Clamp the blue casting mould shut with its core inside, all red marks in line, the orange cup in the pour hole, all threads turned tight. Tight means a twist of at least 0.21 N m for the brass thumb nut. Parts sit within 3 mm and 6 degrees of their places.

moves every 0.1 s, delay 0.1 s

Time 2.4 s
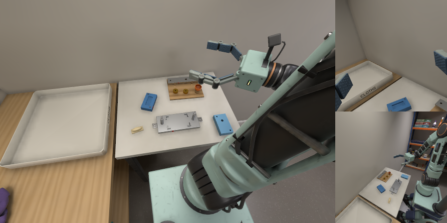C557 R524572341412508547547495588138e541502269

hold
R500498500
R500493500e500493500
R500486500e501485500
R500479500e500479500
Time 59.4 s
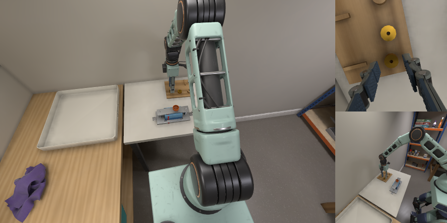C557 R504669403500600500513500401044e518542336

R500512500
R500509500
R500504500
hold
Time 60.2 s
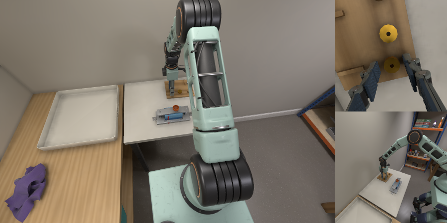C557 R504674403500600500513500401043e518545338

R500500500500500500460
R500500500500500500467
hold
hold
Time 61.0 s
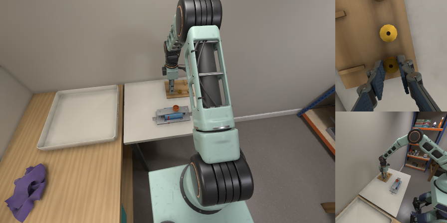C557 R504670403500600500513500401025e518543336

R501458496499497500500
R506455487499484500500e507470478
R512461476499470500500
R517474466499458500500
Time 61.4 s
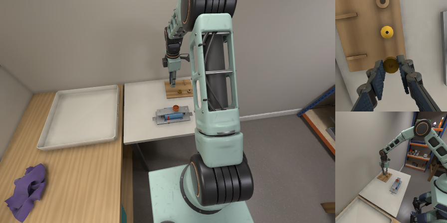C557 R506653397500600500536501407025e522530327

R520485461499451500500
R520491459498448501500
R519491459498447500500
R520490459498448500500
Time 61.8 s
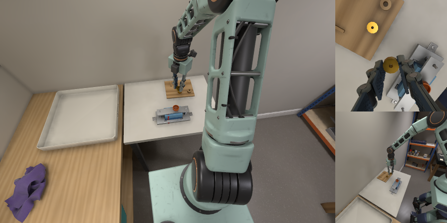C557 R515647380500600501591500457025e533519315

R519491460498450500500
R515493468498460501500
R511496478498471500500e518493485
R509498483498476500500e527499490
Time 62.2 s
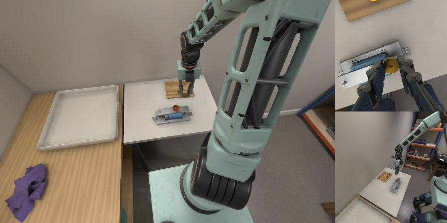C557 R521644367500600500599500512025e539513306

R509499483498479500500e538504492
R507504487499483500500e536507496
R504509492500489500500e525508502
R501509496500494501500
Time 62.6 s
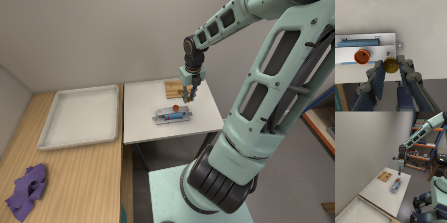C557 R524644361500600500592500540025e552514303

hold
hold
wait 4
R501500500
hold
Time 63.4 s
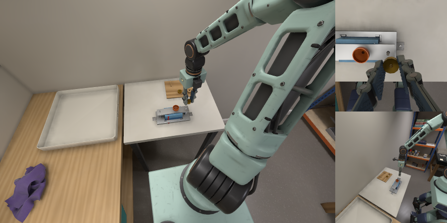C557 R525646360500600500590500543025e555516303

hold
hold
R498509500500500499500e505506508
R496517501e510513515
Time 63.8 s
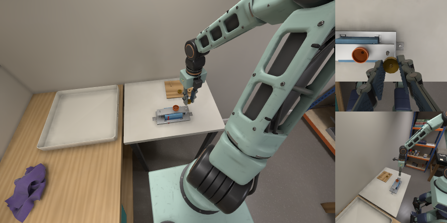C557 R525646360500600500591500542025e556517305

R496520501e511515516
R496518501e510514514
R497514501e507510511
R499511501
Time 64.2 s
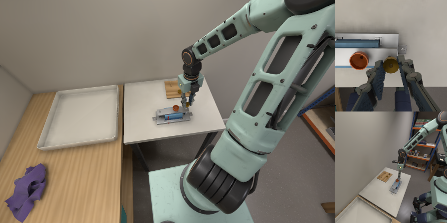C557 R523654360500600499591500542025e560522310

R501509500
R500509500
hold
hold
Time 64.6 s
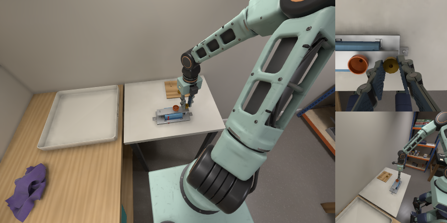C557 R523656361500600500591500542025e560524313

R500505500
R500501500
R500497499
R500493499
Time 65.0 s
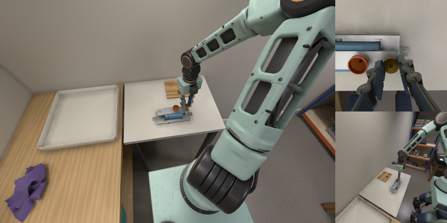C557 R523656361500600499591500542025e560523311

R500490500
R500490500
R500490500
R500490500e506499494
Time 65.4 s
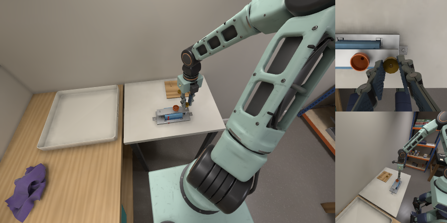C557 R523652360500600500591500542025e560521309

R500490500e508501495
R500491500e507500495
R500491500
R500492500
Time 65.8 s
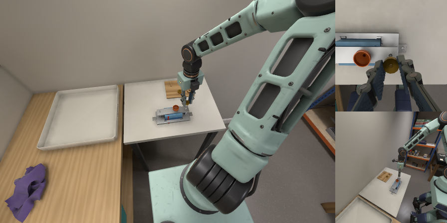C557 R523648360500600500591500542025e563521307

R500495500
hold
hold
R500507501
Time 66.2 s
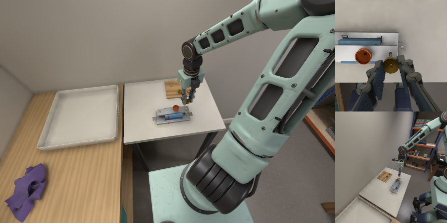C557 R523646360500600500591500542025e563520305

R500514501
R500518501
R499518500
R500515500
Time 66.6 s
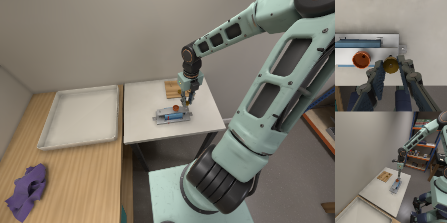C557 R523652361500600499591500542025e563523310

R500512500
R500510499
R500509500
R500509500
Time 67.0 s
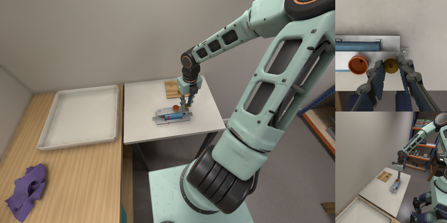C557 R523656361500600500591500542025e563525312

hold
hold
R500505500
R500501499
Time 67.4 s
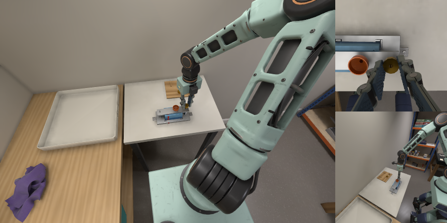C557 R523656361500600500591500542025e563525313

R500497499
R500492499
R500489500
R500490500
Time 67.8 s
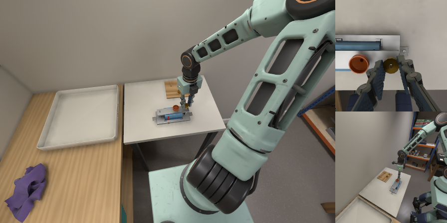C557 R523654361500600500591500542025e563523310

R500490500
R500490500
R500490500
R500491500
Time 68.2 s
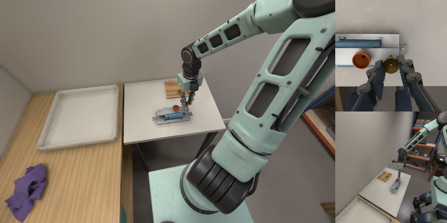C557 R523650360500600500591500542025e563522308

R500491500
R500492500
R500495501
hold
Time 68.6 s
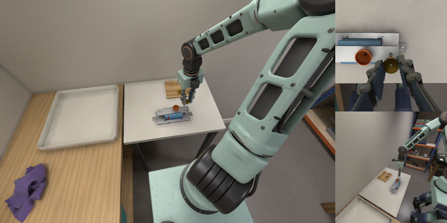C557 R523646361500600500590500543025e562520306

R500500500
hold
R500501500
R500507500
R500515499
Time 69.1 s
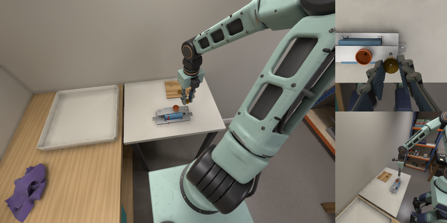C557 R523646361500600500591500542025e562520306

R500519499
R500519499
R500516499
R500513499
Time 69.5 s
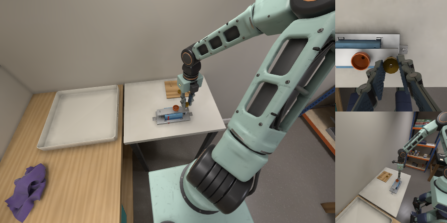C557 R523654360500600499591500542025e563524311

R500511500
R500509500
R500505500
hold
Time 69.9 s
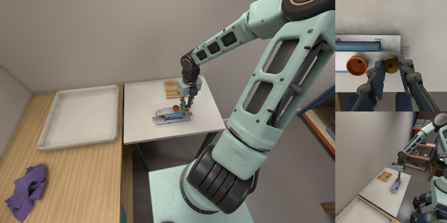C557 R523659360500600499591500542025e563526313

R499501500
hold
R499501500500504500500
R500501500501524500500
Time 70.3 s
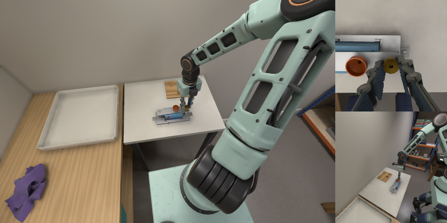C557 R523659360500600499591500542025e563526314

R500501500501546499500
R500501500502557499500
R500500500502559499500
R500500500501559498500
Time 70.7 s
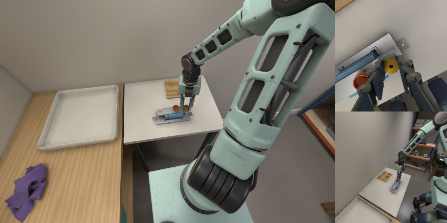C557 R523659360499600499594501466025e555522313

R500500500501559498500
R500500500501558498500
R500500500501559498500
R500499499501558497500
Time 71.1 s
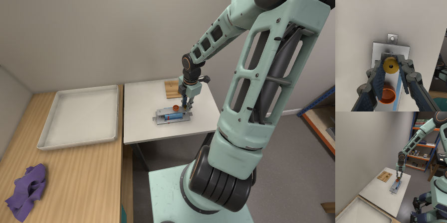C557 R523659360499600499533500406025e546519312

R499499499501558497500
R499499499501558498500
R499499499502559499500
R499499499502558499500
